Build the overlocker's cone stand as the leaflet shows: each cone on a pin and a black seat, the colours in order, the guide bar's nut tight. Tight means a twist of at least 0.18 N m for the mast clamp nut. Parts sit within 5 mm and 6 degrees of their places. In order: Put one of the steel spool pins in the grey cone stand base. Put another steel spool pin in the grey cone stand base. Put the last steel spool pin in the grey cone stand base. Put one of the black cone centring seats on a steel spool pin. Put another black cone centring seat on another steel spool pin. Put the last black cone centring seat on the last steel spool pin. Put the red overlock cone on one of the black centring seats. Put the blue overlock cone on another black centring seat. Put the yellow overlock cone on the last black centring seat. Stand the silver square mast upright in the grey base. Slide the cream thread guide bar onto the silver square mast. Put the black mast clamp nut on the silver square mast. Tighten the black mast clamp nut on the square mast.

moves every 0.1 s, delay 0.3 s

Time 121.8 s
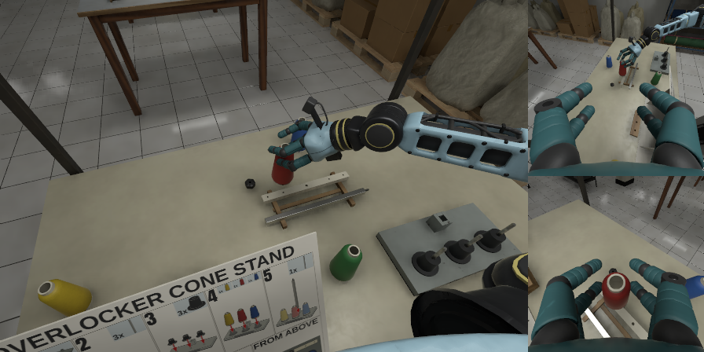C551 R509604355427558536544500590036t519474631i519526631m481527631r481473631e610560290 L425541300568549555561503421062t519539631i519461631m481461631r481539631e377576226

Rm500489497e494535492
Rr500511498e491542490
R501499500e485553487
Rm500489497e478560484
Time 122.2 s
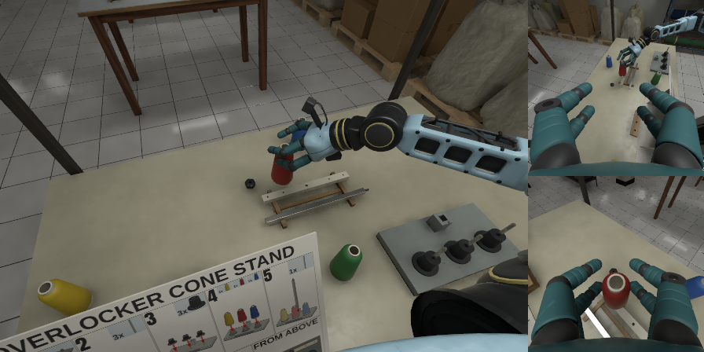C551 R509604355427558535543500590036t519474631i519526631m481527632r481473631e610568289 L425541300568549555561503421062t519539631i519461631m481461631r481539631e377576226

Re470565483
Rr500512497e461565482
Re457560484
Re466542489
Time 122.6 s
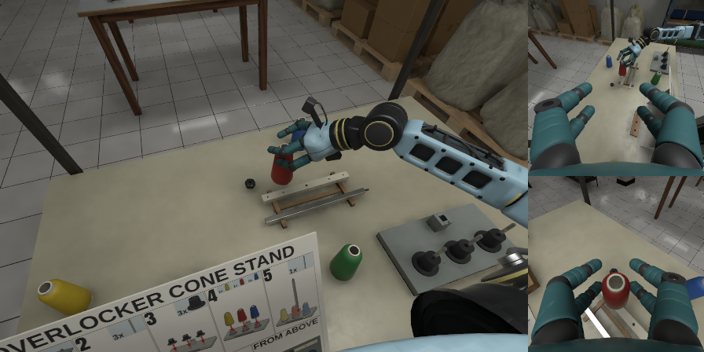C551 R509604355426558535543500590036t519474631i519526631m481527631r481473631e604585284 L425541300568549555561503421062t519539631i519461631m481461631r481539631e377576226

Rm500488497
Rr500512497
hold
hold
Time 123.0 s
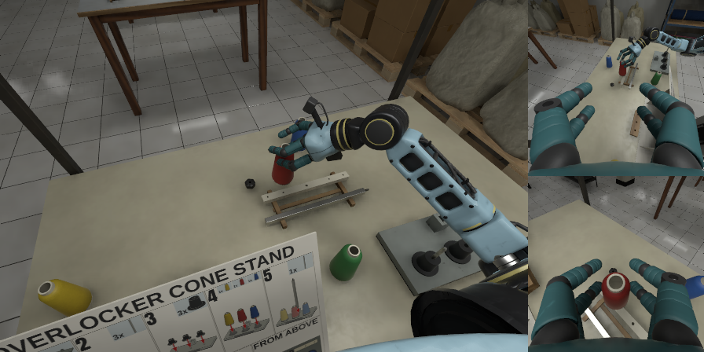C551 R509604355427558535544500590036t519474631i519526631m481527631r481473631e594600280 L425541300568549555561503421062t519539631i519461631m481461631r481539631e377576226

Rr500513497
hold
R507498498500501500500m500488496
R519497497500504500500
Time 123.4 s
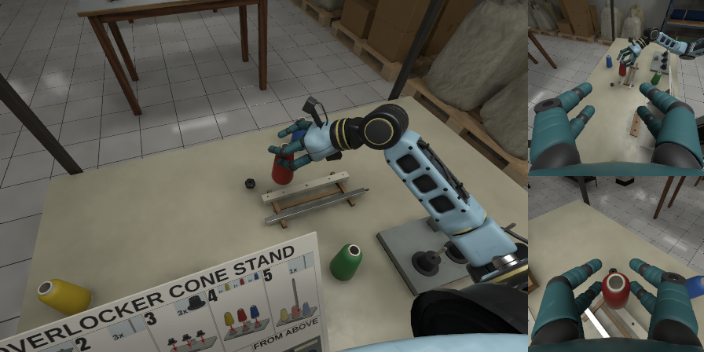C551 R509604356427558536544500590036t519474631i519526631m481527631r481473631e593601280 L425541300568549555561503421062t519539631i519461631m481461631r481539631e377576226

R535495495500507500500
R551493493500510500500
R563491492500512500500m500487497
R571490492500514500500r500514497
R574490491500514499500
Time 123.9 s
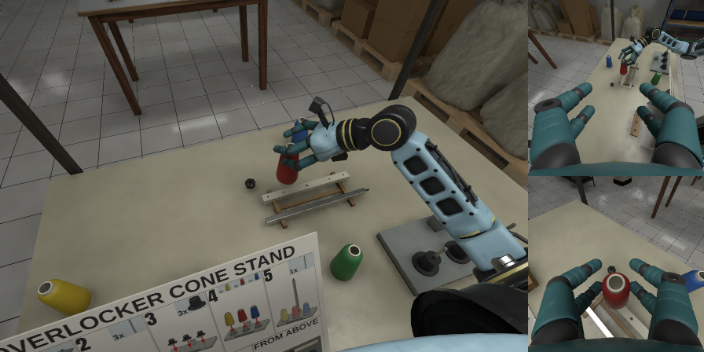C551 R518603354429558540549500587036t519474631i519526631m481527631r481473631e597600274 L425541300568549555561503421062t519539631i519461631m481461631r481539631e377576226

R575490490500515499500
R575490487499515499500r500514496
R574490483499516499500
R572489478500516499500m500486497
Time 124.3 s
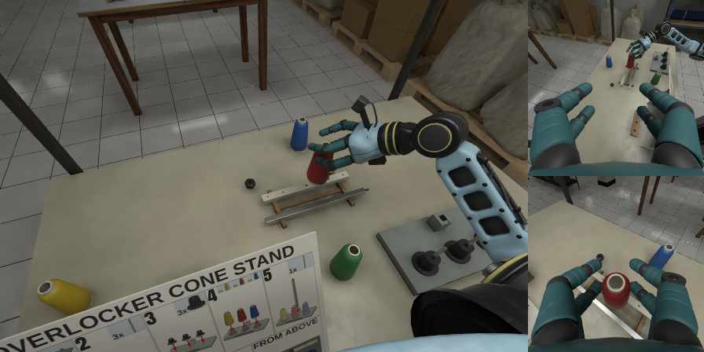C551 R537600353434557549560500580036t519474631i519526631m481527631r481474631e600600260 L425541300568549555561503421062t519539631i519461631m481461631r481539631e377576226

R571490473500516499500
R569490468500516499500
R566490463499515500500
R564490459499515500500m500485497
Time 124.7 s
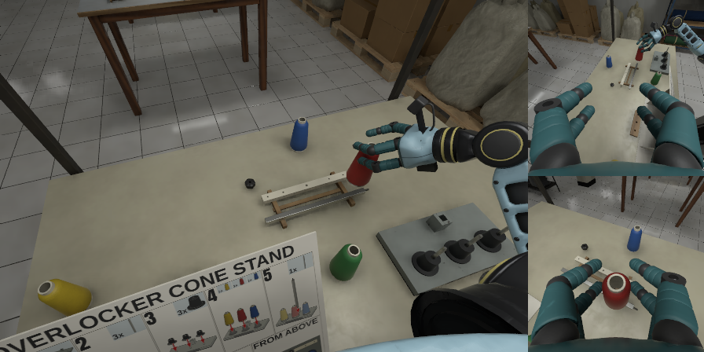C551 R560597348443558559572500569036t519474631i519526631m481527631r481474631e598601246 L425541300568549555561503421062t519539631i519461631m481461631r481539631e377576226

R561490455499515500500
R559490452500515499500
R558490450500515499500m500484496
R557491450500515499500
